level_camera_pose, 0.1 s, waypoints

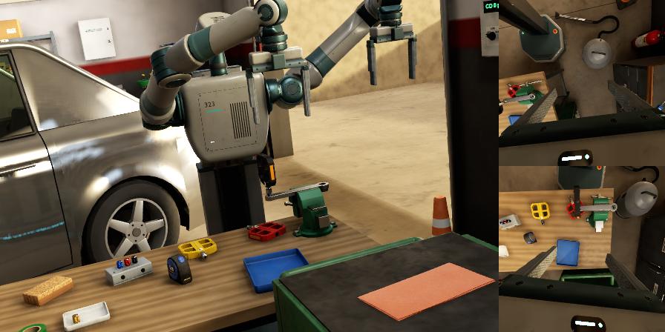R 57 202 1411, -1 100 6, 99 0 14, 122. L 439 186 1787, -2 100 5, 96 0 28, 128. Base. Camera 1398, -3 22 97, 99 13 0
R514551603499600506599500514122 L610546697498600505596500528128 B500500500

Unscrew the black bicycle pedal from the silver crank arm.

R508555606500597523600500501115 L599558696485597520582501558128 B500499500
